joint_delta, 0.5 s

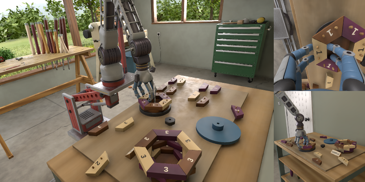R joints 19 17 129 1 33 -19, 682 -135 64, 2 1 -100, 100 -3 2, 32, tips 18 -22 146, 18 26 147, -18 40 148, -18 -21 145. Torso joints 382. Base. Camera 1175 -736 472, -61 67 -43, 76 64 -8

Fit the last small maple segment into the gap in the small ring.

R500495499499505501507t500496500i500504500m500504500r500496500 B500500500
